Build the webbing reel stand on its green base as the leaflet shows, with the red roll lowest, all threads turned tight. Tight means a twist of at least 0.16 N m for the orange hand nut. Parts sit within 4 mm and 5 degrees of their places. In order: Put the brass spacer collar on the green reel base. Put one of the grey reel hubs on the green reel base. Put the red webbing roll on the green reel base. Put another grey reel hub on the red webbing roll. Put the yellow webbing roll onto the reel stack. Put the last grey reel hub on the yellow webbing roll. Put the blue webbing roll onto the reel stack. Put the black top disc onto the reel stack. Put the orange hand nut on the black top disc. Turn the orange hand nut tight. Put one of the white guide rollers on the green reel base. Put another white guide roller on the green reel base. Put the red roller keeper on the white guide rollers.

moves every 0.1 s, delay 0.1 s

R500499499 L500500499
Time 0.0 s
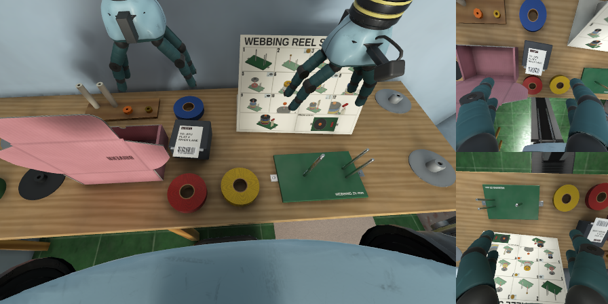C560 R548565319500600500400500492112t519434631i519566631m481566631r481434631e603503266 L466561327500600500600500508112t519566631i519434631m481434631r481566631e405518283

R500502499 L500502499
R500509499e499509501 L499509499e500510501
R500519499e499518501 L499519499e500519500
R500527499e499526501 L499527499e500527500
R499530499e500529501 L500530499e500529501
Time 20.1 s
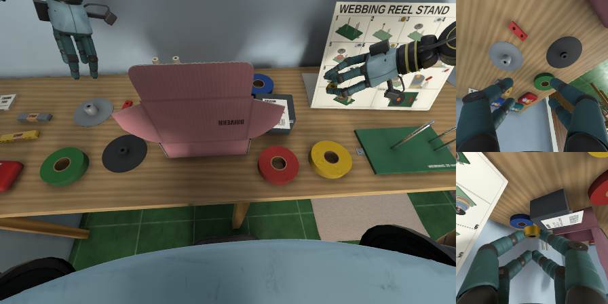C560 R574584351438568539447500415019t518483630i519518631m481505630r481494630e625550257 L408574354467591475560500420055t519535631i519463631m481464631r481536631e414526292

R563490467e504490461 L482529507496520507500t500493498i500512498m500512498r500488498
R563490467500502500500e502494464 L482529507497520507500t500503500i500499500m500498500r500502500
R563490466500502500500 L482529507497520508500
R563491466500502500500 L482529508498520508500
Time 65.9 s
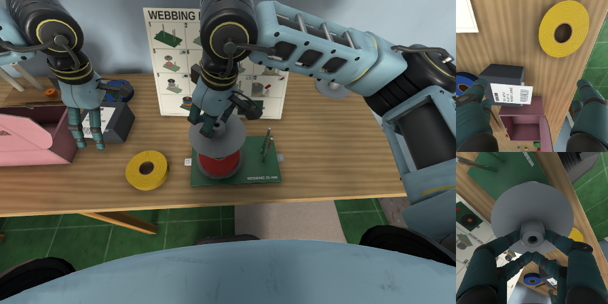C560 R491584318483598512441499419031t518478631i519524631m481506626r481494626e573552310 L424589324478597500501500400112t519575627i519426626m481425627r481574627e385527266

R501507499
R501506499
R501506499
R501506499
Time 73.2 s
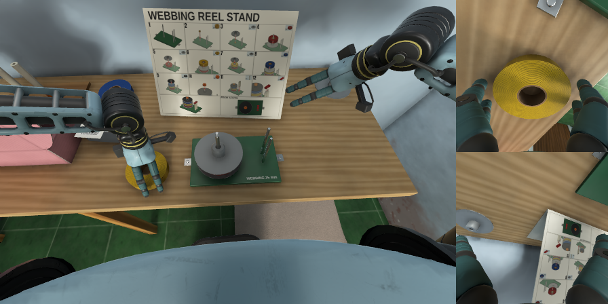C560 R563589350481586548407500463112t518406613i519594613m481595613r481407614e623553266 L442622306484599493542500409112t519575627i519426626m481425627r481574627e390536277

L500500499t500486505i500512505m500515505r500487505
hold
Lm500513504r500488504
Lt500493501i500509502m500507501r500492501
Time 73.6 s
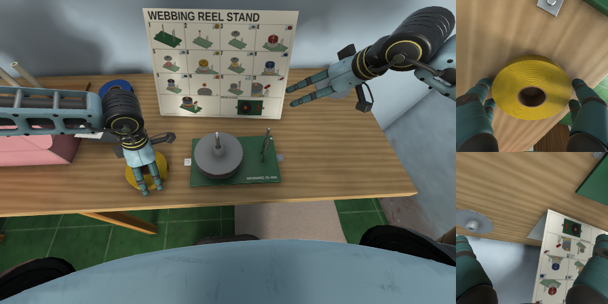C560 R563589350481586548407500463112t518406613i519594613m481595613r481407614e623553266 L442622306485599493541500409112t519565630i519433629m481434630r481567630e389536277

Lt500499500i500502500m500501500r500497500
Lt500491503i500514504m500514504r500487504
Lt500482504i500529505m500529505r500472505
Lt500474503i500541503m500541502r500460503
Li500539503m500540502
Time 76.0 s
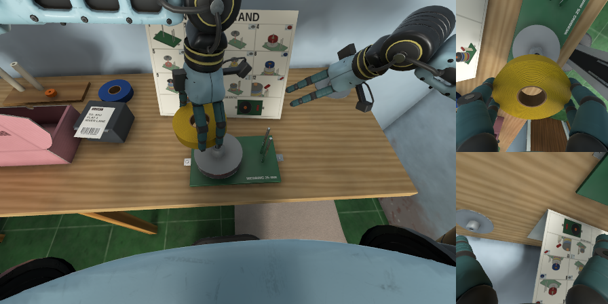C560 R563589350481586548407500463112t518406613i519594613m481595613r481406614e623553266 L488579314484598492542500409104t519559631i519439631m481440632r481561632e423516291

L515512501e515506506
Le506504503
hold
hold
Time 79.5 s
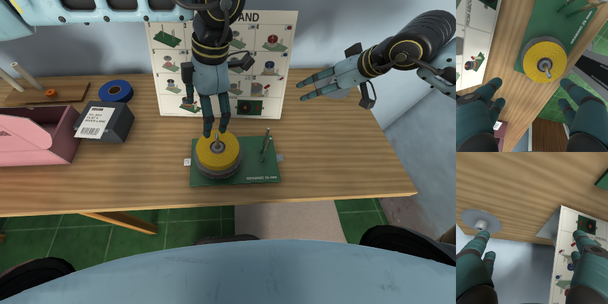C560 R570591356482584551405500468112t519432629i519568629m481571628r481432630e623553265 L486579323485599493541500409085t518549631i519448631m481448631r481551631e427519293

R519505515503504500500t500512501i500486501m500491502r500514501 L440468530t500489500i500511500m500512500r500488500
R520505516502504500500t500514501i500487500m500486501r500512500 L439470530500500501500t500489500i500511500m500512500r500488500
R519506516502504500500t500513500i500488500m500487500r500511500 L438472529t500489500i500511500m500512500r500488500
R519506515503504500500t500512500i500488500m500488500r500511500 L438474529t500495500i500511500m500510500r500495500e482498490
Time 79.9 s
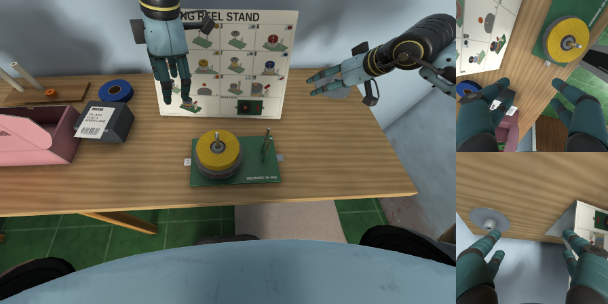C560 R577593361484582554404500472090t519447631i519553631m481557631r481447631e623553265 L467568333485599493541500409060t518536631i519460631m481462631r481537631e417517289

R519505515503504501500t500512500i500488500m500489500r500512500 L437475529t500495500i500505500m500505500r500495500
R519505515503504501500t500512500i500488500m500489500r500511500 L436476528i500505500m500504500r500496500
R519505516503505500500t500510500i500489500m500489500r500511500 L435476527t500497499i500503499m500504499
R519505515503505500500t500505500i500495500m500489500r500504500 L434478527t500491498i500515497m500515497r500486497
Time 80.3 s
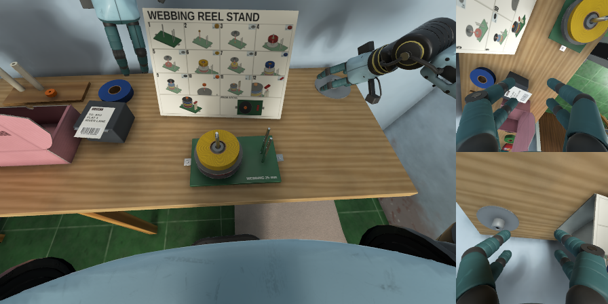C560 R584595367486581557403500476063t519461631i519540631m481544631r481459631e623554265 L447560343485599493541499409047t518530631i519467631m481469631r481531631e411517286

R519505515503504500500t500503500i500495500m500496500r500505500 L435479527t500499500i500503500m500501500r500499500
R520505515502504500500m500495500r500504500 L441482523t500502500
R520505516502504500500t500503500i500495500r500505500 L451485519t500504501
R520505516503504500500t500509499i500487498m500487498r500513498 L468491511
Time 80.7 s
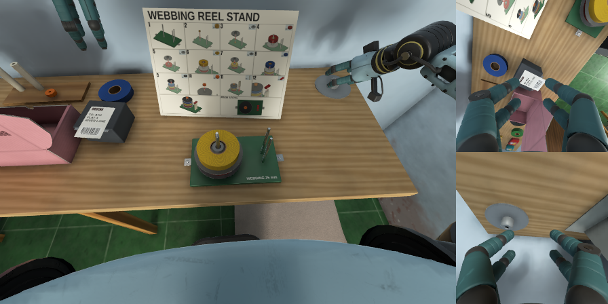C560 R590597372488579560402500480054t519465631i519535631m481537631r481464631e622555266 L429554351486599493542499409038t519527631i519473631m481474631r481527631e409518285

R519505516503504500500t499500500i500500499m500498500r500501500
R519505515503504500500t500498500i500503500e497501507 L494498501i500499500
R519505515503505500500
R520505516503505500500
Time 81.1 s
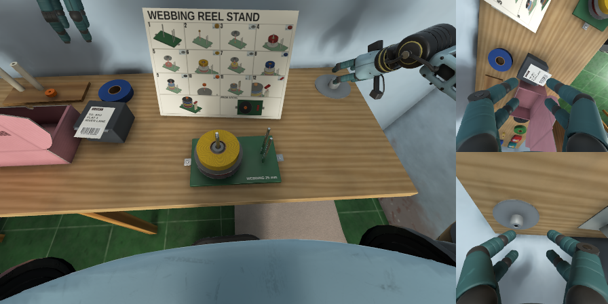C560 R597599378491577563401500485049t518467631i519532631m481532631r481468631e621556269 L421551354485599493541500409042t518529631i519471631m481471631r481529631e410518286

R519506516503504500500
R516507516503504500500
R513509515502504500500
R509510514502503500500
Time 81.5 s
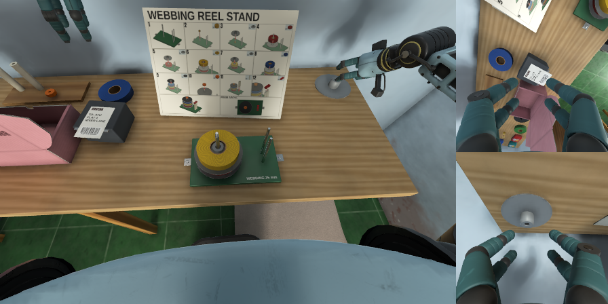C560 R603601383493576565401500490052t519466631i519534631m481534631r481467631e620557271 L421551354485599493541500409042t519529631i519471631m481471631r481529631e411518286

R505511512502503500500
R502510509
R500508507
R499505504
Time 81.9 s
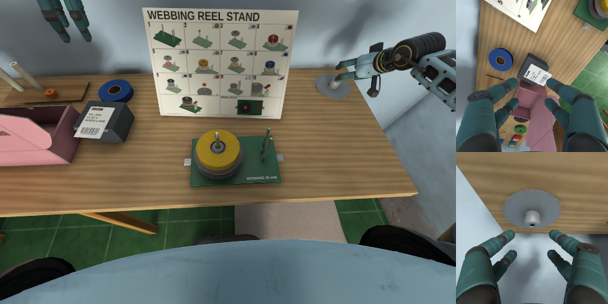C560 R605605388495574567400500493052t519466631i519534631m481534631r481467631e618559275 L421551354484599493541500409042t518529631i519471631m481471631r481529631e411518286

hold
hold
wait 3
R498498498
hold
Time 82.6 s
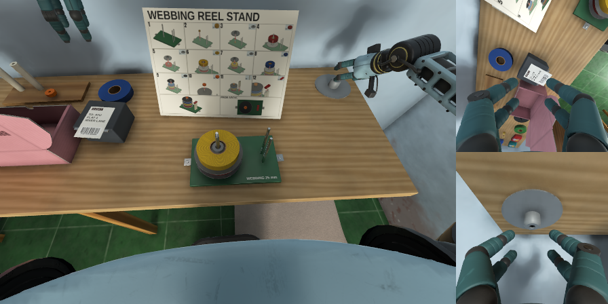C560 R605606389495574567400500493052t519466631i519534631m481534631r481467631e617560276 L421551354484599493541500409042t518529631i519471631m481471631r481529631e411518286

hold
hold
hold
R499508506
R498517514
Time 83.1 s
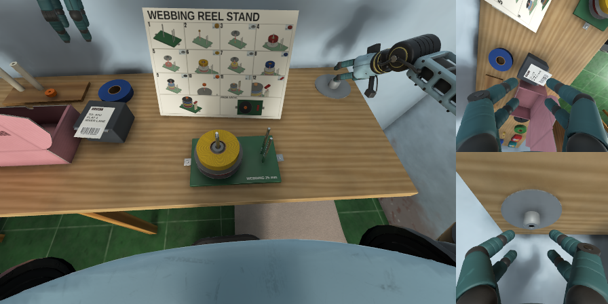C560 R605606389495574567400500493052t519466631i519534631m481534631r481467631e617560276 L421551354484599493541500409042t519529631i519471631m481471631r481529631e411518286

R498525519
R498526520
R498523518500501499500
R498518514 L499500498
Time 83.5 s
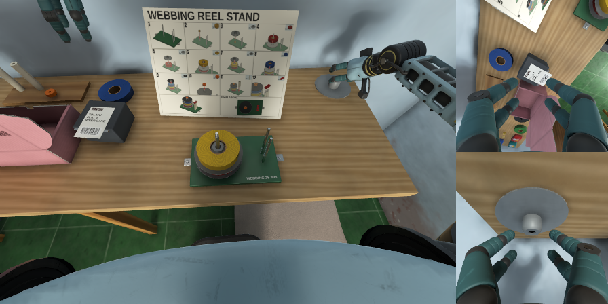C560 R605613394495574567400500493052t519466631i519534631m481534631r481467631e613563281 L421551354484599493541500409042t519529631i519471631m481471631r481529631e411518286

R498511508
R499505503
hold
Rt500506500i500494500m500494500r500506500
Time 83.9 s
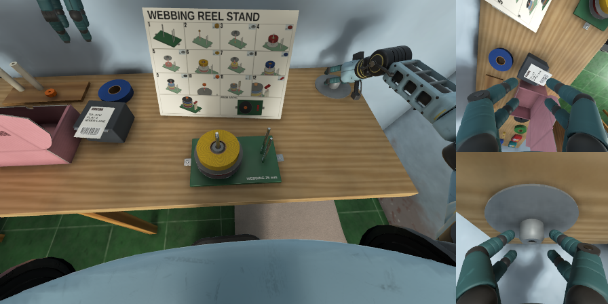C560 R604618398496575567400501493052t519466631i519534631m481534631r481467631e610566285 L421551354484599493541500409042t518529631i519471631m481471631r481529631e411518286

Rt500512500i500488500m500488500r500512500
Rt500512500i500488500m500488500r500512500
Rt500512500i500488500m500487500r500513500
Rt500501500i500499500m500493500r500507500
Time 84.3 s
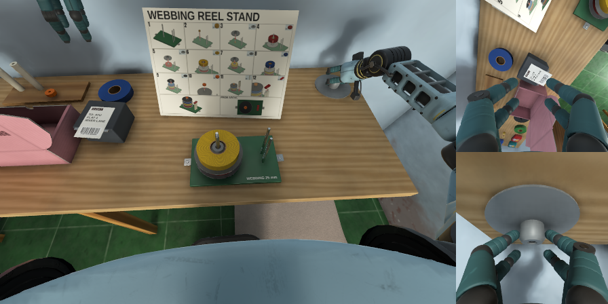C560 R604618398496575567400501493035t519475631i519526631m481525632r481475631e609566285 L421551354484599493541500409042t518529631i519471631m481471631r481529631e411518286

Rt500507497i500487496m500490496r500510496
Rt500514495i500475491m500483492r500517492
Rt500520492i500469487m500477488r500523488
Rt500519493m500482491r500518491
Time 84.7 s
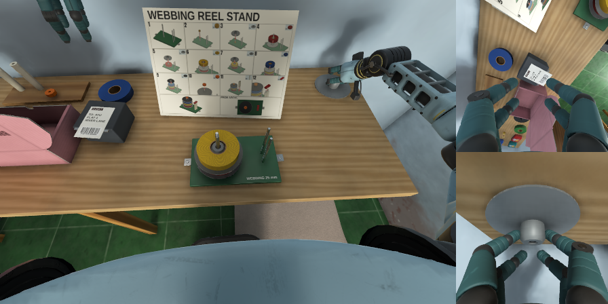C560 R604618398496575567400501493033t519477631i519525631m481513629r481487629e609566285 L421551354484599493541500409042t518529631i519471631m481471631r481529631e411518286

Rt500521492i500468486m500488494r500512494
hold
hold
R500486493500497500500
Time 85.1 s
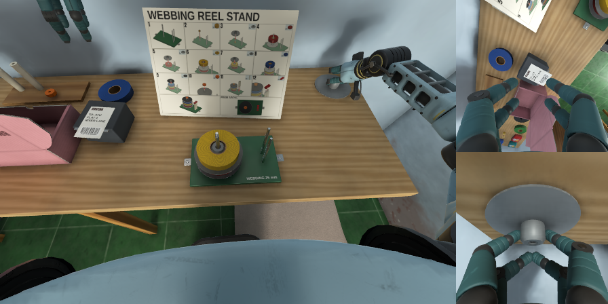C560 R604618398496574567400501493031t519478630i519525631m481506625r481495625e609566285 L421551354484599493541500409042t518529631i519471631m481471631r481529631e411518286

R502474486500493500500
R507463472500488500500
R512460459500485500500
R517461448500482500500
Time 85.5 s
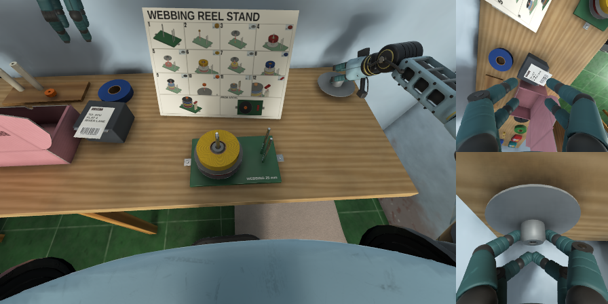C560 R605612394492575566401501487031t519478630i519525631m481506626r481495626e613563281 L421552354485599493541500409042t518529631i519471631m481471631r481529631e411518286

R519463443500481501500
R519465441500480501500
R519466441500480501500
R519467440500480500500
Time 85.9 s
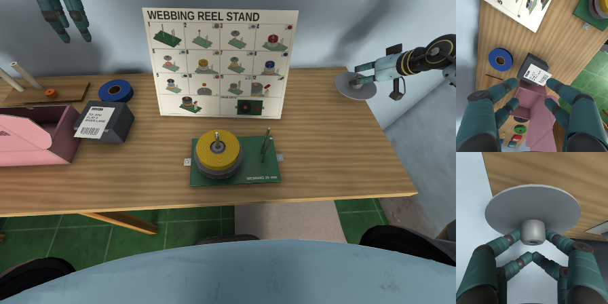C560 R611600377479574563405501468031t519478630i519525631m481506626r481495626e623556265 L421551354485599493541500409042t518529631i519471631m481471631r481529631e410518286

R520467440500480500500
R520467440500480500500
R520466441500480501500
R520466441500480501500e501484467
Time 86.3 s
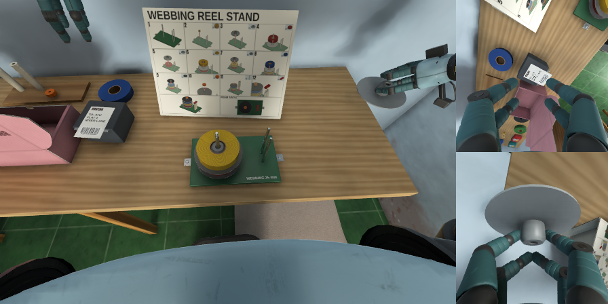C560 R617590358466575557414501448031t519478630i519525631m481506626r481495626e626546250 L421551354485599493541500409042t518529631i519471631m481471631r481529631e411518286

R520466441500480500500
R520467441499480500500
R519468441499481500500
R517471448499483501500
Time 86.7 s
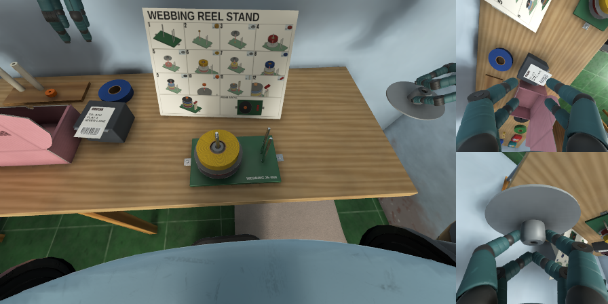C560 R623580339454575549427501431031t519478630i519525631m481506626r481495626e626541238 L421552354485599493541500409042t518529631i519471631m481471631r481529631e411518287

R514476457500486501500
R508484472500490500500
hold
hold
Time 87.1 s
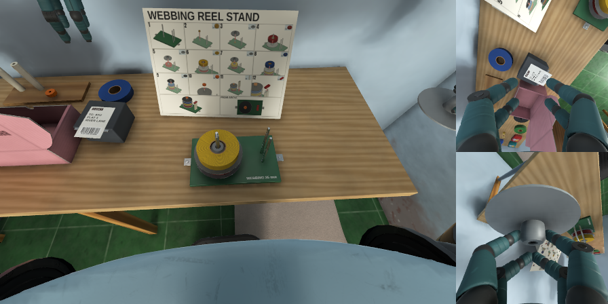C560 R628572324447574540440500420031t519478630i519525631m481506626r481495626e625538233 L421552354484599493541500409042t519529631i519471631m481471631r481529631e411518287

hold
hold
hold
B500502500
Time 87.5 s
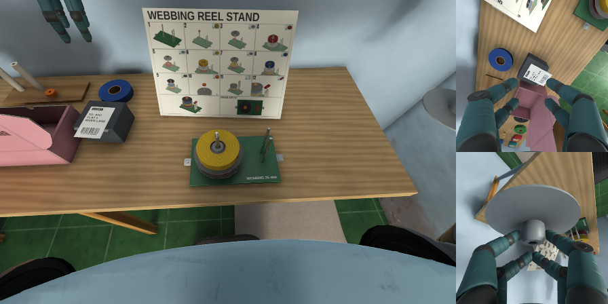C560 R628571323446575539441500419031t519478630i519525631m481506626r481495626e625538232 L421552354484599493541500409042t519529631i519471631m481471631r481529631e411518287

B500507500
B500515500
R497498498500500500500 B501523501
B501532501
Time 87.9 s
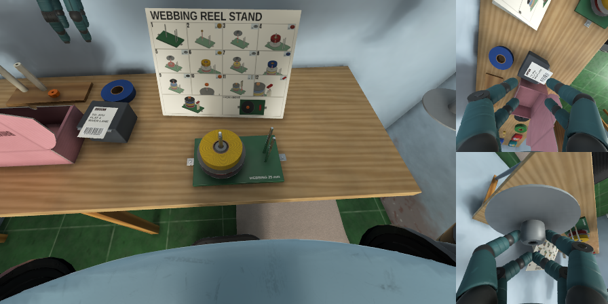C560 R627571323446574539441500419031t519478630i519525631m481506626r481495626e625538232 L421551354484598493541500409042t518529631i519471631m481471631r481529631e410518286

R497498499t500519493 B501539501
B501546501
B502551501
B502557501
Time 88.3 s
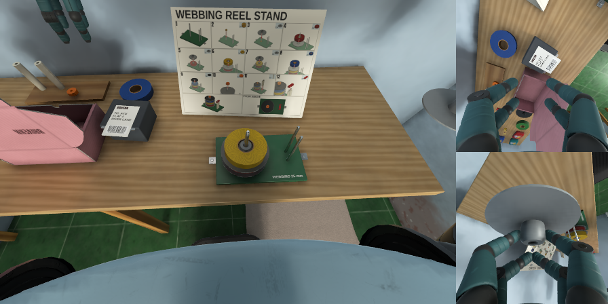C560 R628571323446574539442500419031t519478630i519525631m481506626r481495626e627538232 L421552354484599493541500409042t519529631i519471631m481471631r481529631e413518287

B502562501
B502566501
B502568501
B502571501
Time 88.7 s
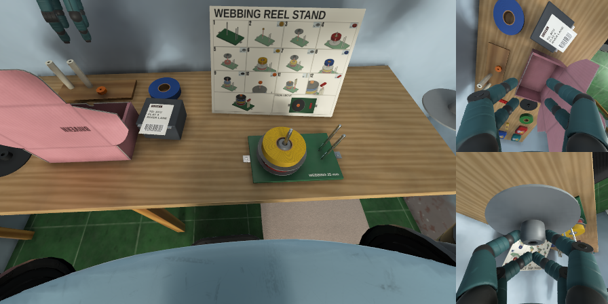C560 R628571323446574539442500419031t519478630i519525631m481506626r481495626e629538233 L421552354484599493541500409042t518529631i519471631m481471631r481529631e414518287

B502572501
B502573502
B502572502
B502571501
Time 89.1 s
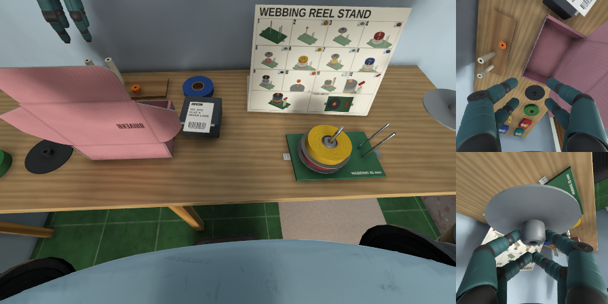C560 R628571323446574539441500419031t519478630i519525631m481506626r481495626e629538233 L421552354484599493541500409042t519529631i519471631m481471631r481529631e414518287

B502568501
B502564501
B502560501
Rt499519494i501467485 B501556501
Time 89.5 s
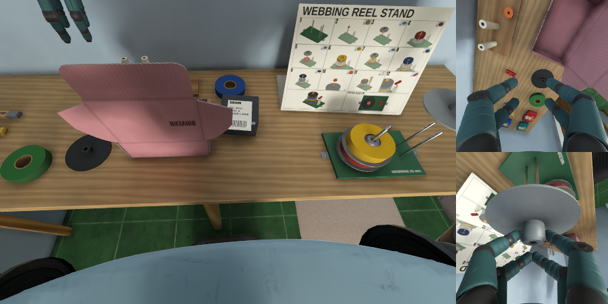C560 R628571323446575539441500419031t519478630i519525631m481506626r481495626e629538233 L421552354485599493541500409042t518529631i519471631m481471631r481529631e414518287

B501550501
B501543501
B501536501
B501529501
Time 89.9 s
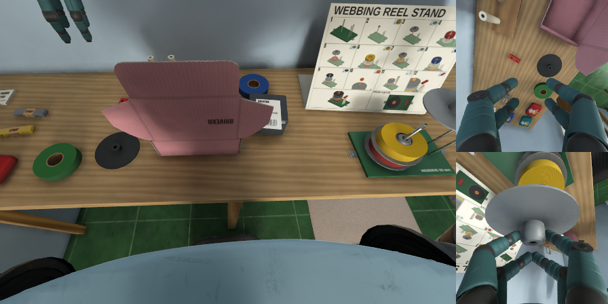C560 R628571323446575539441500419031t518478631i519525631m481506626r481495626e628538233 L421552354485599493541500409042t518529631i519471631m481471631r481529631e413518287

B501522500
B501514500
hold
hold
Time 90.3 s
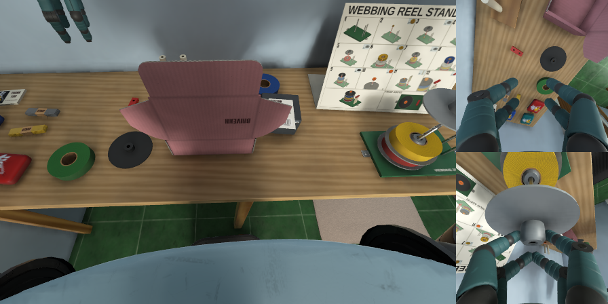C560 R628571323446575539441500419031t518478631i519525631m481506626r481495626e626538233 L421552354485599493541500409042t518529631i519471631m481471631r481529631e412518287

hold
hold
hold
hold
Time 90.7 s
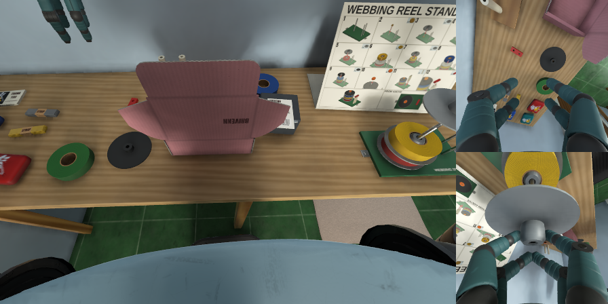C560 R628571323446574539441500419031t518478631i519525631m481506626r481495626e625538233 L421551354484599493541500409042t518529631i519471631m481471631r481529631e410518287

hold
hold
hold
R502508497
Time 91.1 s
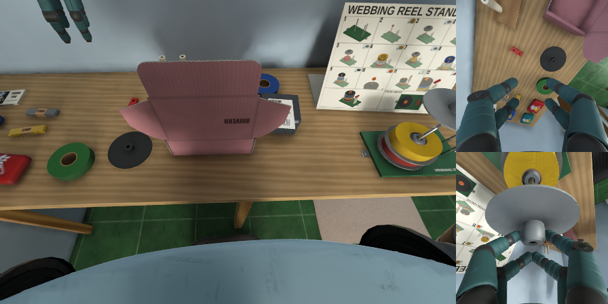C560 R628571323446574539441500419031t518478631i519525631m481506626r481495626e625538233 L421552354484599493541500409042t519529631i519471631m481471631r481529631e411518287

R504516496500501500500
R505523495
R504524496500502500500
R502517497
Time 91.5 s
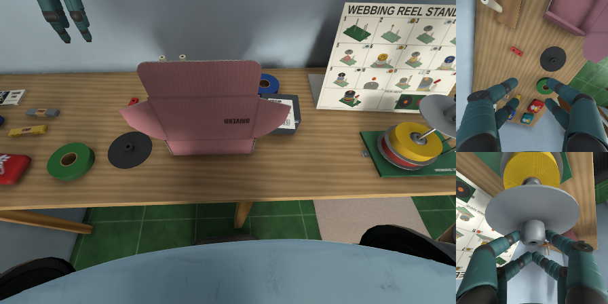C560 R630577322446574539441499419031t518478631i519525631m481506626r481495626e625538232 L421552354484599493541500409042t518529631i519471631m481471631r481529631e411518287

hold
hold
hold
hold
R500500499500500499500
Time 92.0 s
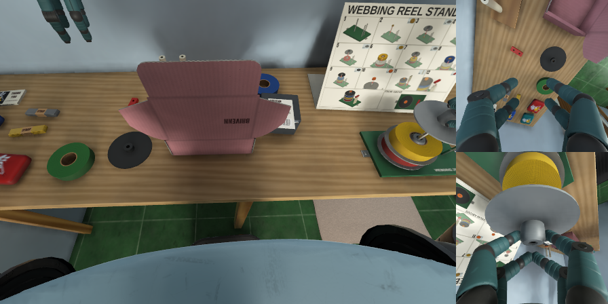C560 R630580322446574540440499420031t518478631i519525631m481506626r481495626e625538231 L421552354484599493541500409042t519529631i519471631m481471631r481529631e411518287

R500502499
R499504499499500499500
R499505499
R499505499
R499505499
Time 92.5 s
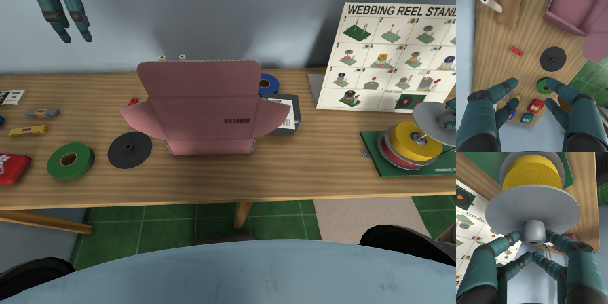C560 R630581322447575539440499420031t518478631i519525631m481506626r481495626e625538232 L421552354484599493541500409042t518529631i519471631m481471631r481529631e411518287

R499505499
R499505499
R499505499t501519494i499467485
R499505499i499467485
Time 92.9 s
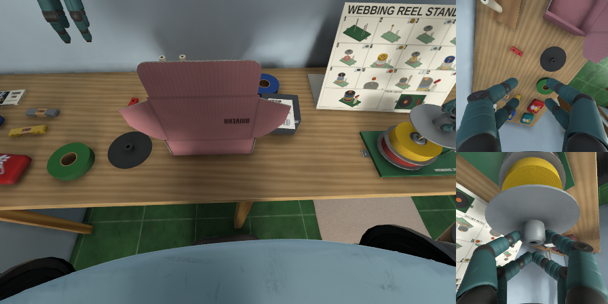C560 R630583322447575539440499420031t518478631i519525631m481506626r481495626e625539232 L421552354484599493541500409042t518529631i519471631m481471631r481529631e411518287

R499505499i499467485
R499506499i499467484
Ri499467484
R499502499i499467484
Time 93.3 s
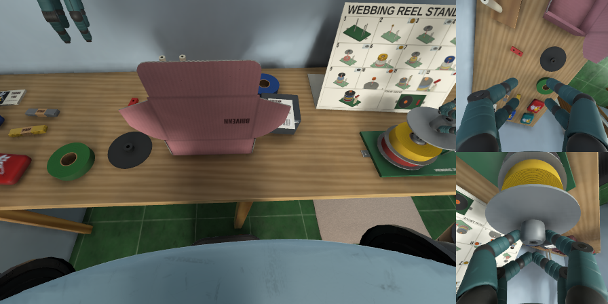C560 R630586322447575539440499420031t519478631i519525631m481506626r481495626e625539232 L421552354484599493541500409042t518529631i519471631m481471631r481529631e411518287

Ri499467485
hold
hold
R499508498
R499516498
